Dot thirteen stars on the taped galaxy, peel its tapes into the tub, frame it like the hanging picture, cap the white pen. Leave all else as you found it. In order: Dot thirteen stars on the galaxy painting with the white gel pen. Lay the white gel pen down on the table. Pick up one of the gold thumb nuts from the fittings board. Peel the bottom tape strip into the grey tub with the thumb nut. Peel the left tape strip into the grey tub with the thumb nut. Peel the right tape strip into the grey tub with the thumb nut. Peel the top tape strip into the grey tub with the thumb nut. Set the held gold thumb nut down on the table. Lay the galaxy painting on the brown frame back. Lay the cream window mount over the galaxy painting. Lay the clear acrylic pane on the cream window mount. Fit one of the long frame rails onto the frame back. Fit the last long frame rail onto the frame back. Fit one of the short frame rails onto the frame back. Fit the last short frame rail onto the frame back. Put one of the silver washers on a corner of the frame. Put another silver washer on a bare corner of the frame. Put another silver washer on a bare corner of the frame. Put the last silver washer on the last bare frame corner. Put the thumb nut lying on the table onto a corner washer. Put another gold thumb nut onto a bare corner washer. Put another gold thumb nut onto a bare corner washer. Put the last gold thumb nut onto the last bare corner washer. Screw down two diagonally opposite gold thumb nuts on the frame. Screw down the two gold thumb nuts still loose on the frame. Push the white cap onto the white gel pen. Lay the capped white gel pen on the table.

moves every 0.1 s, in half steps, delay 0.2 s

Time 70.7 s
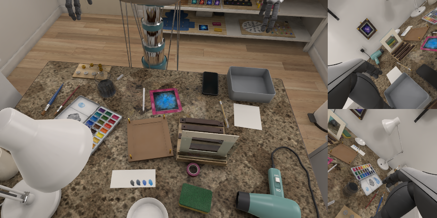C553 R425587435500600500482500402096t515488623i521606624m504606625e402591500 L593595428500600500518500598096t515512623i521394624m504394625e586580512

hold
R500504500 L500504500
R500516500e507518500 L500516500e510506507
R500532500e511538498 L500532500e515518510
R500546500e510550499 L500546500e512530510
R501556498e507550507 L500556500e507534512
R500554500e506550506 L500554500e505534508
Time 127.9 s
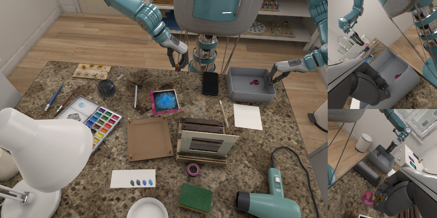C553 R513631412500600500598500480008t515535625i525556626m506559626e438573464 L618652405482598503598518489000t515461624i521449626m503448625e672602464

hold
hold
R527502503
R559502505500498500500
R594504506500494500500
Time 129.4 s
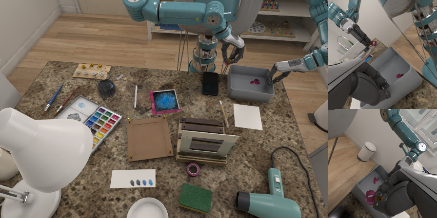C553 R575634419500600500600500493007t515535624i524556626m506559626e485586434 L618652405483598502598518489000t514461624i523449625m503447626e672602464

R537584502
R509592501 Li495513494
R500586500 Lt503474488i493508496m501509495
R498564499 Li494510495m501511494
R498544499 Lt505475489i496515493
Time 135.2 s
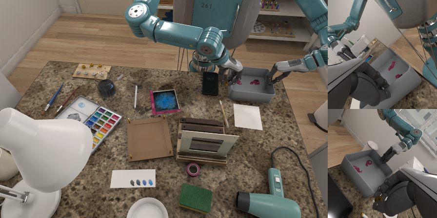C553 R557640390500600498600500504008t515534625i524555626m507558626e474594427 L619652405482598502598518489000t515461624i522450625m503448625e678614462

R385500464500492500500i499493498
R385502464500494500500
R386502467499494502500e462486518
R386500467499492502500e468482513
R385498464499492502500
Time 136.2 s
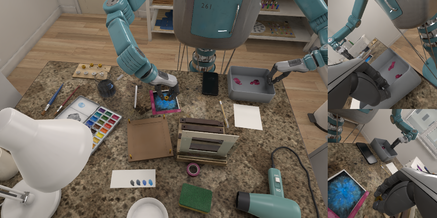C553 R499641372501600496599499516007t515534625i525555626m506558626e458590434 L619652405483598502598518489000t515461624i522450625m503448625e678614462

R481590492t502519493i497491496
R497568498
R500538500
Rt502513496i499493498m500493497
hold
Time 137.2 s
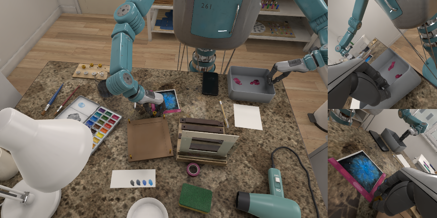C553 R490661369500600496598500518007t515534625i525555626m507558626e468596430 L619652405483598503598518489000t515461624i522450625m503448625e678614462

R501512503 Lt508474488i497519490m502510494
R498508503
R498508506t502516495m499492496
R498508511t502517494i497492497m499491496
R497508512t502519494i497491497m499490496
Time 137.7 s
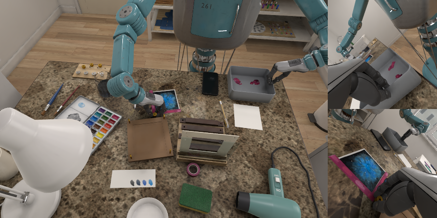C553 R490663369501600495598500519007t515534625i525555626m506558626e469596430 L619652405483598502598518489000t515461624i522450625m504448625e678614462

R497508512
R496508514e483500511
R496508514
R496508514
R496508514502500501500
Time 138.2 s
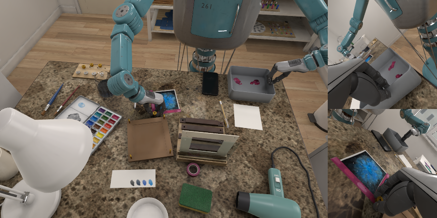C553 R490663371501600495598500519007t514534625i524554626m505558626e465597432 L619652405483598502598518489000t515461624i522450625m504448625e678614462

R496508514
R496508514
R496508514
R497508515
R496508517
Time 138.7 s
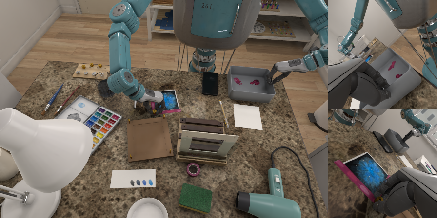C553 R489663373501600495598500519007t513534625i524554626m505558626e461597435 L619652405483598503598518489000t515461624i522450625m504448625e678614462

R496508514
R497508515
R497508515
R497508515
R499506513
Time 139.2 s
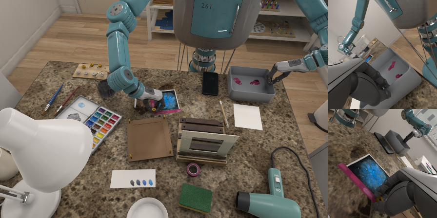C553 R489663376501600495598501519007t513534625i524554626m505558626e458598437 L619652405483598502598518489000t515461624i522450625m504448625e678614462

R500502512
R499498509
R498494506
R500490504t503517494i498492497m501491496
R500486504502500501500t503515496i498493498m501492497
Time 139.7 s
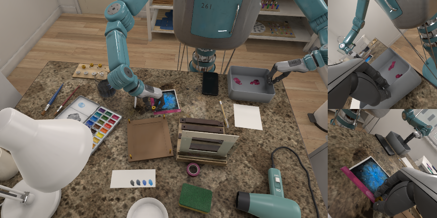C553 R488663378500600496598501519007t514534625i524554626m505558626e456598439 L619652405483598503598518489000t515461624i522450625m504448625e678614462

R500484504504500500500
R500484504504500500500i498493497 Lt509474488
R500482504504500500500i498492497
R498484506504500500500
R500490504
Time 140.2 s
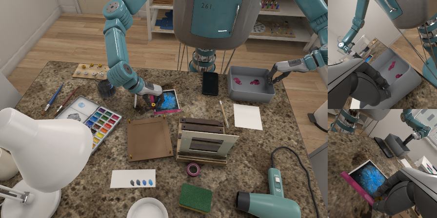C553 R488658379500600499598501519008t514534625i525555626m507558627e455596439 L619652405483598502598518489000t516461624i522450625m504448625e678614462

R499496502
R500498500
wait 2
R500494507
R499488513
R496482521
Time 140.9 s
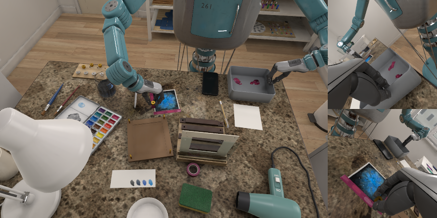C553 R488657380500600500598501519008t515534625i525555626m507558627e454596440 L619652405483598502598518489000t516461624i522450625m504448625e678614462

R495478526
R496474528
R496474528
R496474528e473484523
R496474528
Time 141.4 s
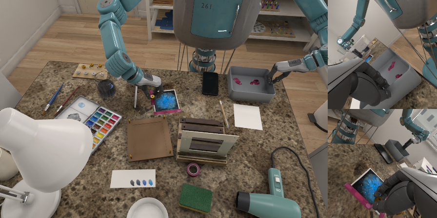C553 R487651386499600499598501519008t515534625i525555626m507558627e446594446 L619652405483598502598518489000t516461624i522450625m504448625e678614462

R496474528
R496474528
R496474528
R496474528
R496474528
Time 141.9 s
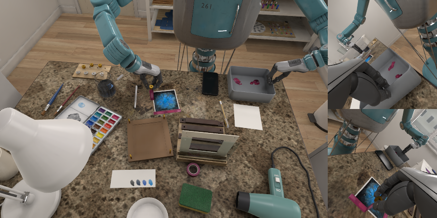C553 R486644394499600499598501519008t515534625i525555626m507558627e440590453 L619652405483598503598518489000t516461624i522450625m504448625e678614462

R496474528
R496474528
R496474528
R496474528
R496474528
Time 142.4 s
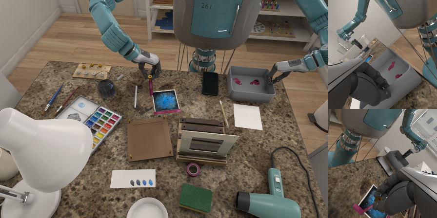C553 R485638401499600499598501519008t515534625i525555626m507558627e436588458 L619652405483598503598518489000t516461624i522450625m504448625e678614462

R498474529
R498474529501500498500
R496474528
R494476527
R498480522
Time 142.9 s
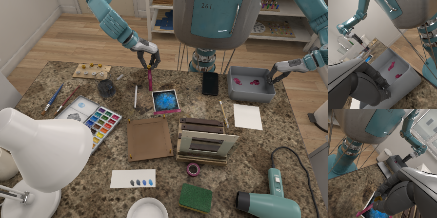C553 R484630409500600500598500519008t515534625i525555626m507558627e431584466 L619652405483598503598518489000t516461624i522450625m504449625e678614462

R499486516
R499492509
hold
hold
hold
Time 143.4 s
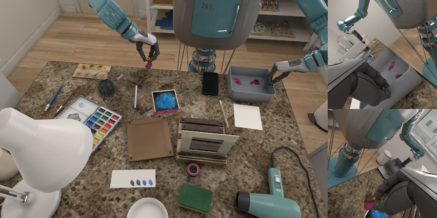C553 R483626413500600500598500519008t515534625i525555626m507558627e430582469 L619652405483598503598518489000t516461624i522450625m504449625e678614462

hold
hold
hold
hold
hold
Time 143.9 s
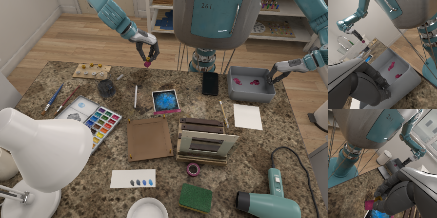C553 R483626414500600500598500519008t515534625i525555626m507558627e430582469 L619652405483598502598518489000t516461624i522450625m504449625e678614462

hold
hold
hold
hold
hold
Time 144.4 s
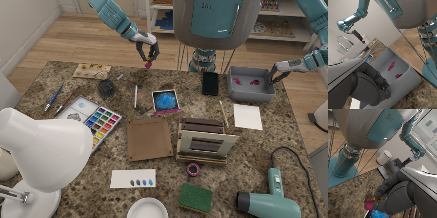C553 R483626413500600500598500519008t515534625i525555626m507558627e430582469 L619652405483598502598518489000t516461624i522450625m504449625e678614462

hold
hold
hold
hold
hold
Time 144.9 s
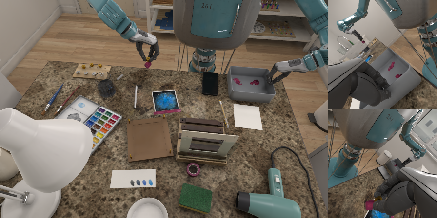C553 R483626413500600500598500519008t515534625i525555626m507558627e430582469 L619652405483598502598518489000t516461624i522450625m504449625e678614462

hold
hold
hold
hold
R526500500500502500500
R557502501500504500500e508502481
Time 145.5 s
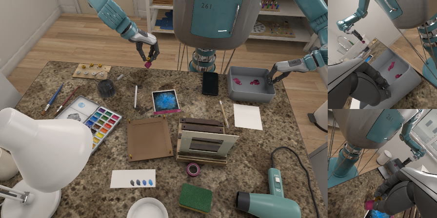C553 R483626414500600500598500519008t515534625i525555626m507558627e430582469 L619652405483598502598518489000t516461624i522450625m504449625e678614462

R592504502500506500500e516508465
R617506504500506500500e525516450
R628506504500508500500t502516495i497492497m499491496e534520436
R631504504500508500500t502518494i497491496m499490495
R631504504500508500500t502520493i497490496m499489495
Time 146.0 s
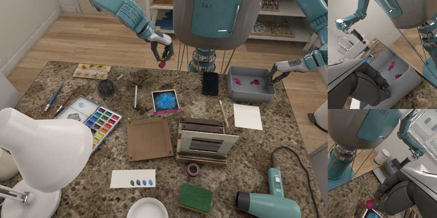C553 R504627414499600500599501515008t514534625i525555626m507558627e435585458 L619652405483598503598518489000t516461624i522450625m504449625e678614462

R631504504498508499500
R631506504499508497500t503520493
R629506503499508497500
R629506503498508499500e591510430
R629506503498508499500e597506434
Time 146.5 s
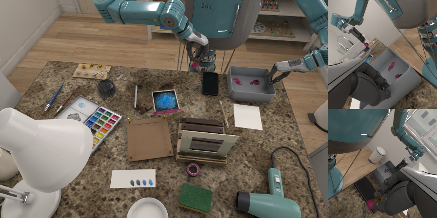C553 R535629416499600500600501508007t514534625i525555626m506558626e449590442 L619652405483598503598517489000t516461624i522450625m504449625e678614462

R630506506500508500500
R629506503501508498500
R629506503499508497500
R627510503498508499500
R610536502500508500500e604510486
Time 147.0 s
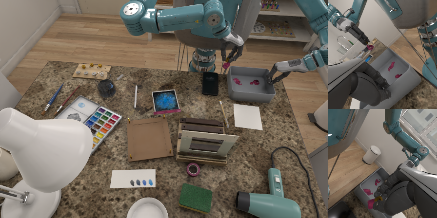C553 R573630417499600501600501501007t514535625i525555626m506558626e482593424 L619652405483598503598518489000t516461624i522450625m504449625e678614462

R588562500500506500500e580516497
R550582499498504499500e544530509
R518590498
R499590497
R497582498t502517494m500490495 Lt509473488
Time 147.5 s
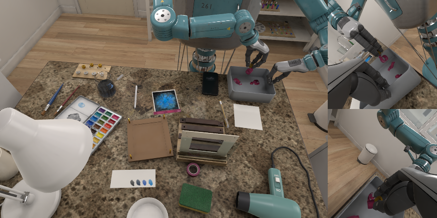C553 R596644418499600500600501496007t514535625i525555626m506558626e501599424 L619652405483598502598518489000t516461624i522450625m504449625e678614462

R498562499t502515495i498491497m500491496e501538520
R498542499i498492497e502530516
R498528499
R498520499
hold
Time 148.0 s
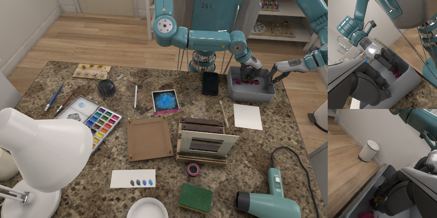C553 R596660418500600500600500496007t514534625i525554626m507558626e501607428 L619652405483598502598518489000t516461624i522449625m504448625e678614462

R499506497t502517494m499491496
R498502492t503519494i497492497m499490496
R497498486t503521493i497491496m499489495
R496498476
R496500469
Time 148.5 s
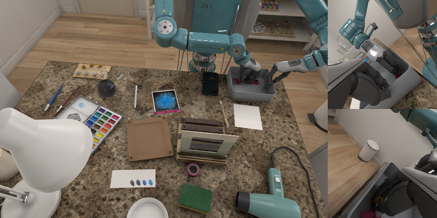C553 R596662417500600500600500496007t514534625i525554626m507558626e501608428 L619652405483598502598518489000t516461624i522449625m504449625e678614462

R496500466t502516496i498493498m499492497
R496500466t502517494i498492497m499491496 Lt508473487i497521490m500508496
R496500466t503519494i497491497m499490496
R497500467t503521493i497490496m500489495
R497500467 Lt506473487i498522489m501505497
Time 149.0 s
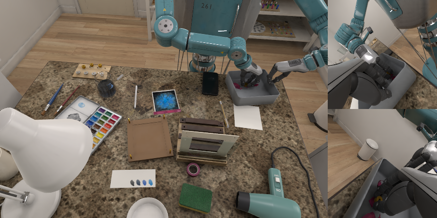C553 R595662410500600500600500496007t514534625i525554626m506558626e502606427 L619652405483598502598518489000t517461624i522448626m504451624e678614462

R497500467t503520493
R497500467
R497498472 Lt502474488m500502499
R498492482
R499486494
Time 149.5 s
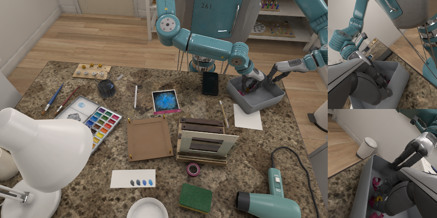C553 R594661401500600500600500496007t513534625i525554626m507558627e505604426 L619652405483598502598518489000t521460624i520447626m505454622e678614462

R502488501t503518494i497492497m499490495 Lt499475488i499524488m500501500
Rt503515495i497493498m499491496
hold
R500500500
Lt498475488m500501499
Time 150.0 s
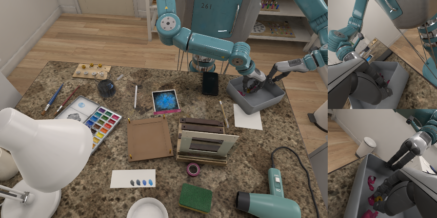C553 R594659400500600500600500496007t513534625i525554626m507558627e505603426 L619652405482598502598518489000t521460624i520447626m504453623e678614462

hold
hold
hold
Lt498476488
hold
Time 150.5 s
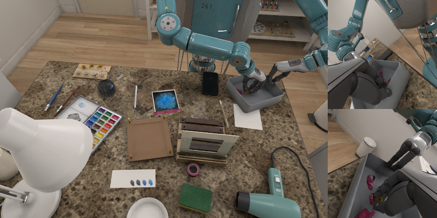C553 R594659400500600500600500496008t514534625i524555626m507558627e505603426 L619652405482598502598518489000t520460624i520447626m504452623e678614462

Lt497476488
hold
hold
hold
hold
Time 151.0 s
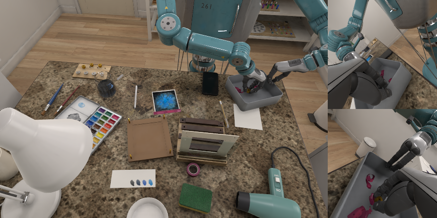C553 R594659400500600500600500496008t514534625i524555626m507558627e505603426 L619652405482598502598518489000t519460623i520447626m504452624e678614462

Lt497475488m501502499
hold
hold
hold
Lt497476488
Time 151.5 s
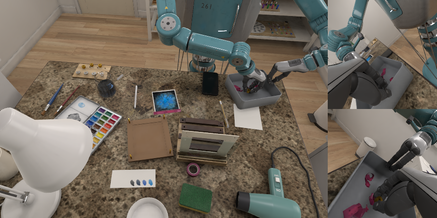C553 R594659400500600500600500496008t514534625i524555626m507558627e505603426 L619652405482598502598518489000t518460623i520447626m505450624e678614462

hold
hold
hold
hold
hold
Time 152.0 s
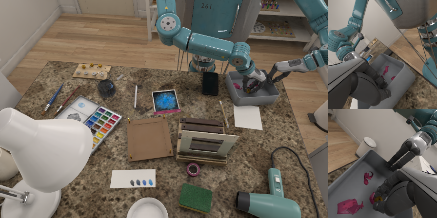C553 R594659400500600500600500496008t514534625i524555626m507558627e505603426 L619652405482598502598518489000t517460623i520448626m505449625e678614462

hold
hold
Lt497476489m500505498
hold
hold
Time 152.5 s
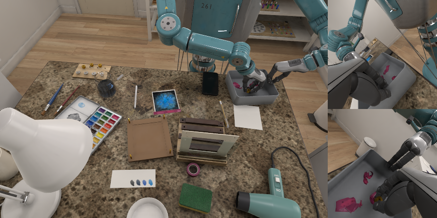C553 R594659400500600500600500496008t514534625i524555626m507558627e505603426 L619652405482598502598518489000t516460623i520448626m505449625e678614462

hold
hold
hold
hold
hold
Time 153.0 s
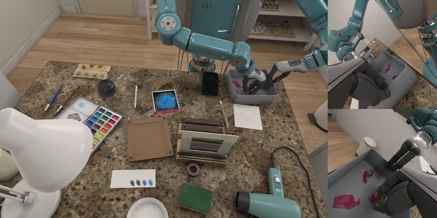C553 R594659400500600500600500496008t514534625i524555626m507558627e505603426 L619652405483598502598518489000t516460623i520448626m505449625e678614462

hold
hold
hold
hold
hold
